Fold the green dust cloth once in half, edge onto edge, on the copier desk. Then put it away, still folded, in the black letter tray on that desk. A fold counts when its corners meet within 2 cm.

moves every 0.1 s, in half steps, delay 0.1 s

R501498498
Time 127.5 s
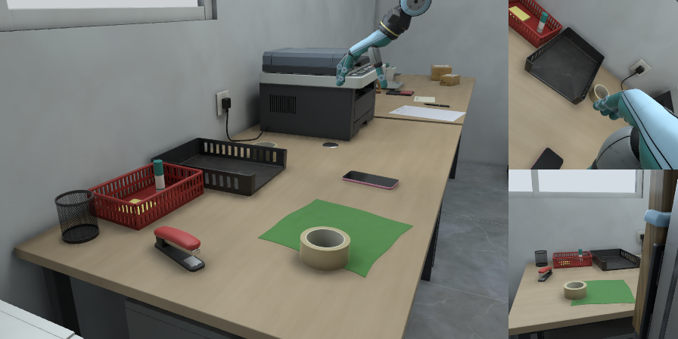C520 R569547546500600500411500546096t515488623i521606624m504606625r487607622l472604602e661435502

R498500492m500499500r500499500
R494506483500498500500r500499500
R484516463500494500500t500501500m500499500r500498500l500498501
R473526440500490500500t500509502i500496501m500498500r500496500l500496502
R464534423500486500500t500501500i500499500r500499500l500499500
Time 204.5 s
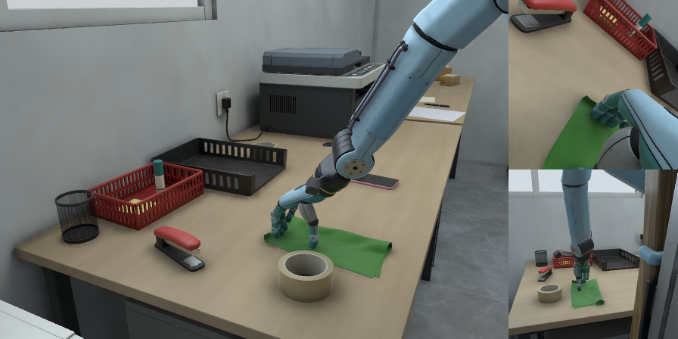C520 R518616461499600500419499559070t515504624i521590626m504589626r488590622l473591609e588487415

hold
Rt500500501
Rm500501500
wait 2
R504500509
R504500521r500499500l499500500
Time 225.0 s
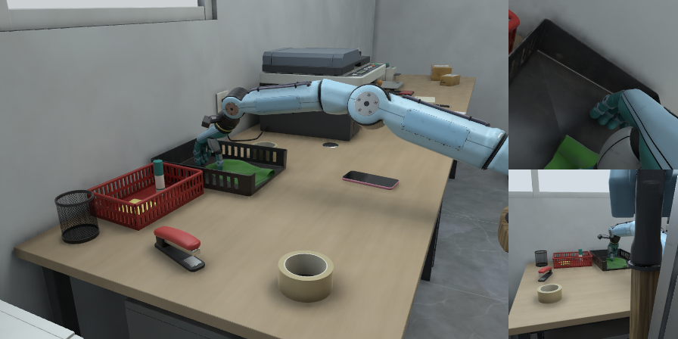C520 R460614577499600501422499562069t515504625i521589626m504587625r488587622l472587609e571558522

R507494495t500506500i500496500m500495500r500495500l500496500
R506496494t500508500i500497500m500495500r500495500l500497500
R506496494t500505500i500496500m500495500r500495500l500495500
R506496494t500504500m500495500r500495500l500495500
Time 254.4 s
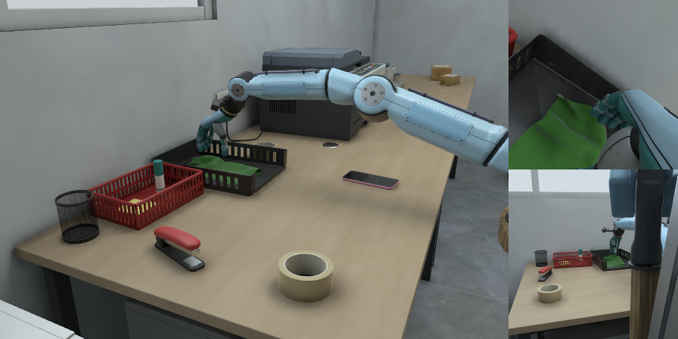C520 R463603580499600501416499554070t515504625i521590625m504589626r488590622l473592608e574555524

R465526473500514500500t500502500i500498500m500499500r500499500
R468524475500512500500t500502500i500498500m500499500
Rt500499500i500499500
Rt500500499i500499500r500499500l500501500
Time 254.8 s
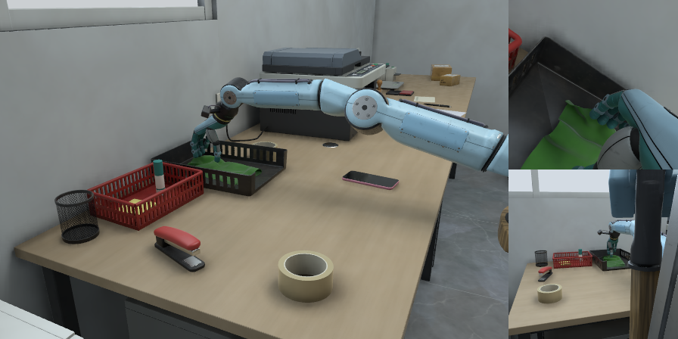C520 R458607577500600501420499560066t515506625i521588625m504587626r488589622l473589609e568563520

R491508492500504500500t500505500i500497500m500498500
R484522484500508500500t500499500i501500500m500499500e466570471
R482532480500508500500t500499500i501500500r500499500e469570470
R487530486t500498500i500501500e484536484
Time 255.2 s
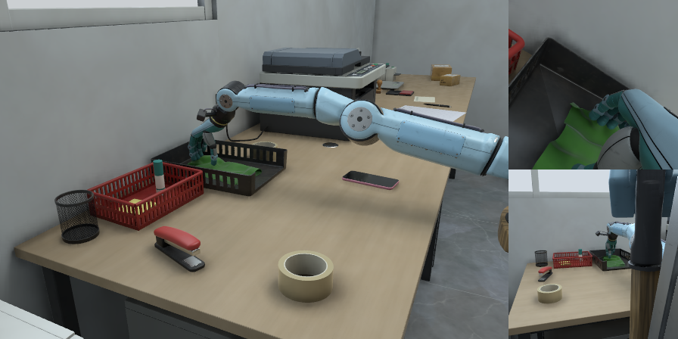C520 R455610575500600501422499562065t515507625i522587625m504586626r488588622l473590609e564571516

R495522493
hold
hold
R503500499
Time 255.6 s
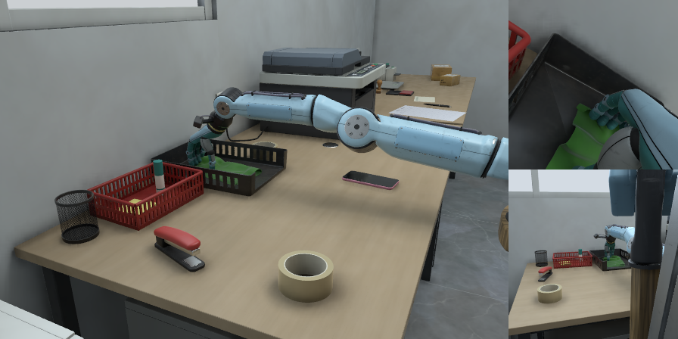C520 R455613574500600501422499563065t515506625i521587625m504586626r488587622l473590609e563572516

hold
hold
R501496498
hold
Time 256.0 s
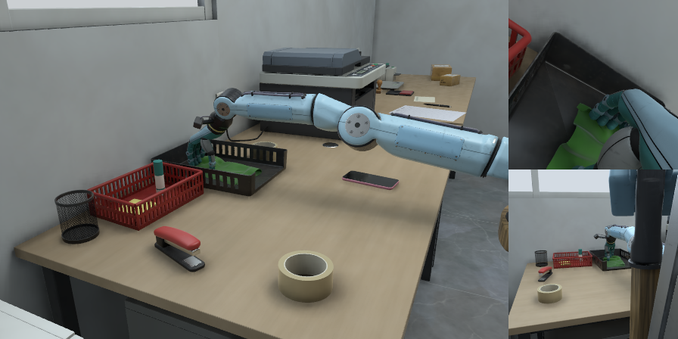C520 R455614574500600501422499563065t515506625i521587625m504586626r488587622l473590609e564571516

hold
hold
R501500498
R501504498e494524494
R501506498e493522496
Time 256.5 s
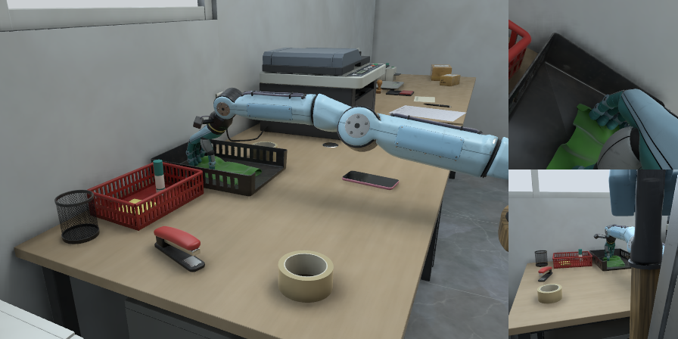C520 R455614574500600501422499563065t515506625i521587625m504586626r488587622l473590609e563572516

R501510498e499508502
R503510499
R503510499m500501500
R503512499
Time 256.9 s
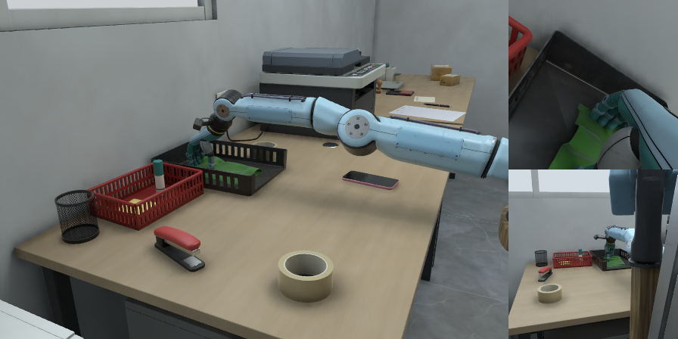C520 R454615574499600501422499563065t515506625i521587625m504586625r488587622l473590609e564572517

R501498498m500501500e495514493
Re488520488
Rm500501500
hold
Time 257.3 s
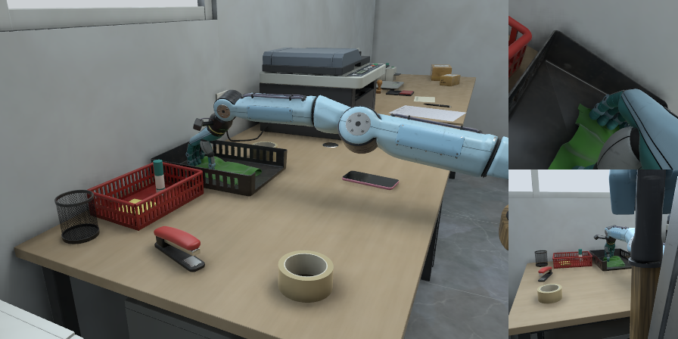C520 R454615574499600501422499563066t515506625i521587625m504586625r488587622l473590609e563573516

Rt499501499
Rm500501500
R504500498
R504502498
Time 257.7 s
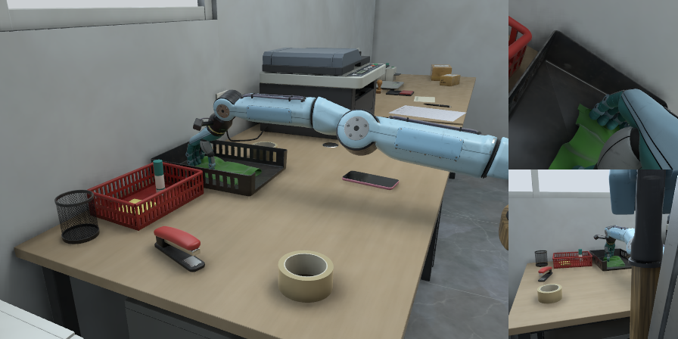C520 R454615574499600501422499563065t515507624i521587625m504587625r488587622l473590609e563573516

R503504499m500501500
Rt500500501
hold
R504504498
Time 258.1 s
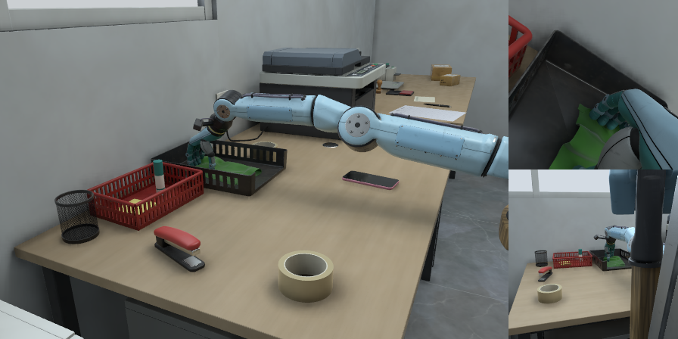C520 R454615574499600501422498563065t515507624i521587625m504587625r488587622l473590609e564572516

Rt501500500
Rm500501501
Ri500499500
hold
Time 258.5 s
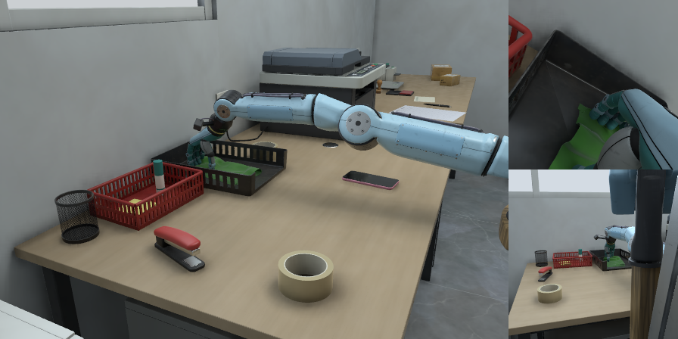C520 R454615574499600501422499563065t515507624i521587625m504587625r488587622l473590609e564570517

R504504498498500499500t500495500i500502500m500504500r500503500l500502499
R505504496
R506504494t500495500i500503500
R506504494t501494500i500505500m500507500r500504500l500503499
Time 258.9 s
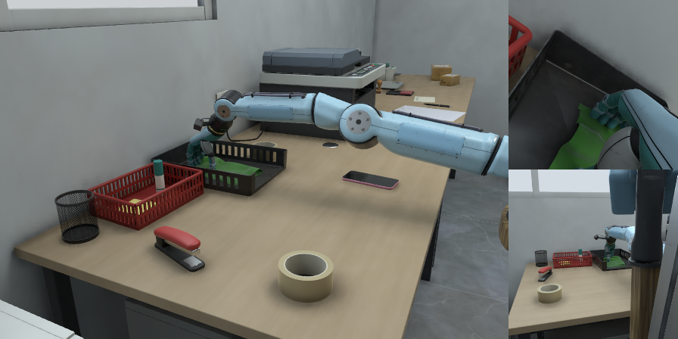C520 R455615574499600501422499563071t515503624i521589625m504590625r488590622l473591608e565569517

R509504493r500503500
R510504492t501492499i500507500m500509500r500505500l499505498e512476516
R511504493t500495500m500506501r500503500l500503499e513478517
R510504492t500493499i500507499m500508500r500505500l500504498e513480514
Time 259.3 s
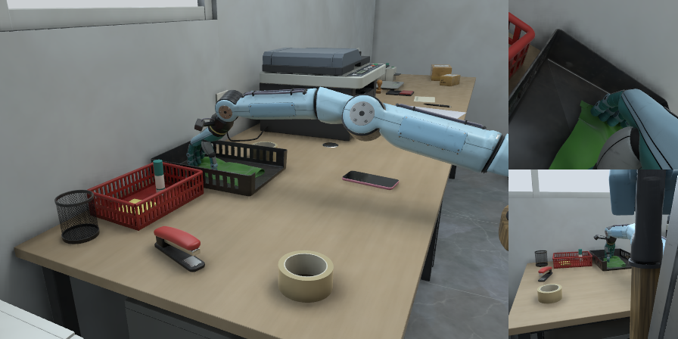C520 R456615573499600501422499563086t516496624i521597625m504597625r488595622l472596606e567564519

R510504492i500504500
R510504492t500494499i500506499m500508500r500505500l500504498
R509504493i500504500l499505498
R509504493t500494498i500505498m500508500r500505500l499507497
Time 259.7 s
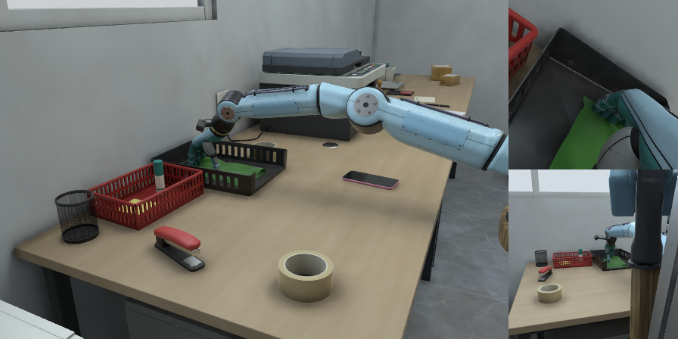C520 R457615572499600501422499563096t515490623i521604624m504604625r487600622l473599605e569560521

R509504493t500497499i500500501m500505500r500503500l499503498
R509504493t500496498i500501500m500507500r500505500l500504498
R509502493t500499500i500501499
Rt500501501i500501500
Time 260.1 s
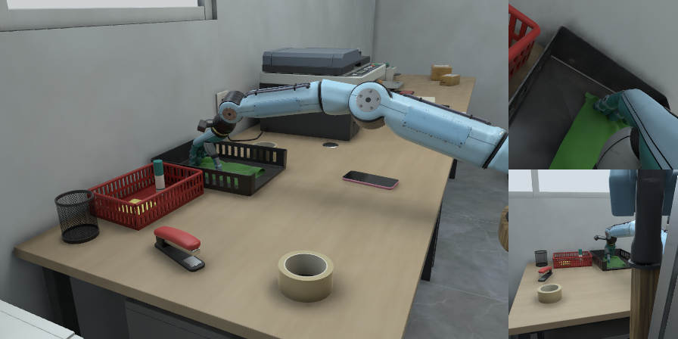C520 R458615571499600501422499563096t515486622i521606624m504611625r487606622l472603603e571557521

Rm500500501
Rm500498501
hold
Rm500496500
Rm500495500
R503498499m500494501
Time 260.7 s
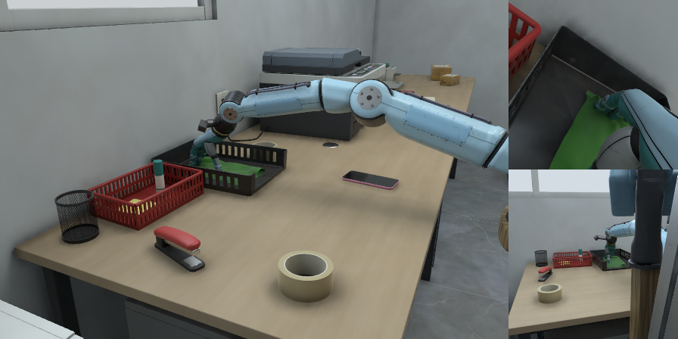C520 R458615571499600501422499563096t515487623i521606624m504610625r487607622l472604602e571557522

R501488498
R504476500498502499500t500502501i500499501m500494501r500499500l500499500
R508464502498506499500
R516456509500516500500t500503501i500496501m500497500r500497500l500498501
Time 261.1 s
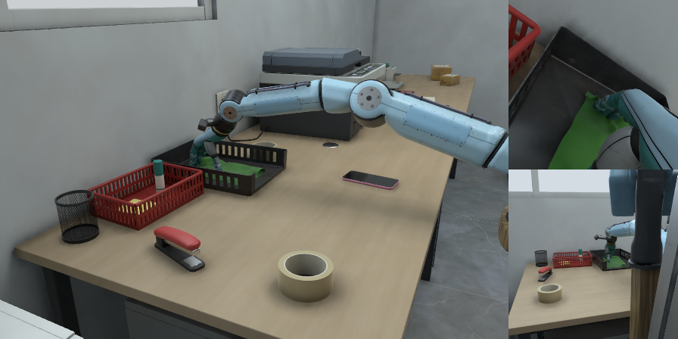C520 R458614571500600500423500563096t515488623i521605624m504605626r487606622l473602603e571556521

R526458520500526500500t500505501i500496501m500496500r500495500l499499501
R533462526500534500500t500506502i500499501m500499500r500493500l499499501
R536464530500538500500t499501500i500504499r500500499l500498501
R533470526501536498500t499502500i500502499m500498500r500499500l500496502
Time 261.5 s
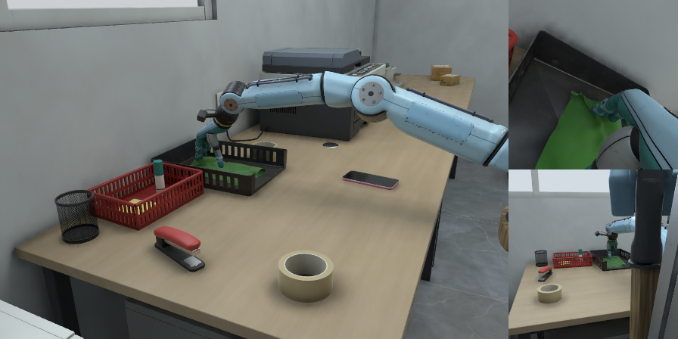C520 R462608575500600500432500574092t516494625i521599626m504602626r488600622l472599605e572552520

R526476520501528498500t500503500i500497500m500496500r500496500
R518484513501518498500t500504500i500496500
Rt500504500i500497500m500496500r500495500
Ri500497500m500496500
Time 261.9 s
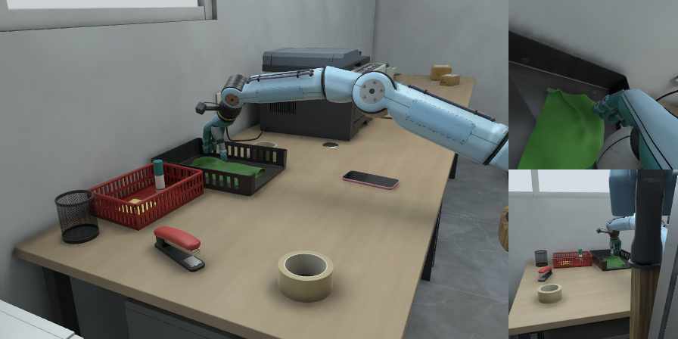C520 R466604578500600500444500583085t515498625i521597626m504598626r488596622l472596607e572551519

R503496499t500502500i500499500m500499500
Rt500507501i500497500m500499500
Rt500500499i500500499m500499500
Rt500502500i500501500
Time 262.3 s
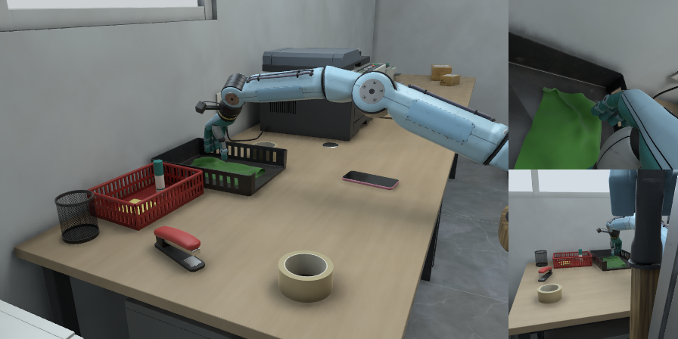C520 R466604578501600500445500583078t515502625i521594626m504596626r488595622l472596607e572551519

R504498498t500497500i500501500
R507498495500496500500t500498500i500499500m500499500
R515498490500488500500t500499500i500499500m500501500r500499500l500499500
R526498480499478502500t500505500m500499500
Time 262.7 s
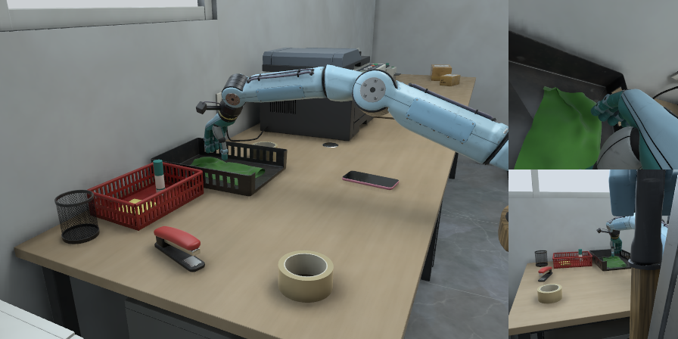C520 R467605578501600500443500582080t515500625i521594626m504595626r488595621l472595607e573548519

R537498473499470502500t500499500r500499500
R546498464500462500500t500499500m500500499r500498500l500499501
R551500460500458500500t500503500i500497500m500499500r500497500l500498501e576424533
R553500457500454500500t500499500i501500500r500499500
